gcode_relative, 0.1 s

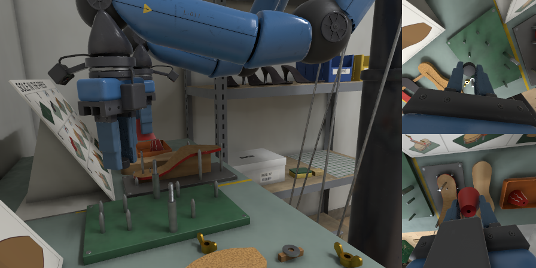R 548 -130 952, 0 0 -100, 22 -98 0, 42. L 593 166 960, 0 0 -100, -60 -80 0, 26. Base. Camera 561 589 1083, -22 -95 -21, -97 23 -3

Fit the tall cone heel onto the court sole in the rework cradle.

T1 G91 G1 X2.9 Y4.3 Z0.0 A-0.1 B0.1 C-1.1 S29.8
T2 G91 G1 X0.0 Y0.0 Z0.0 A0.0 B0.0 C0.0 S0.0
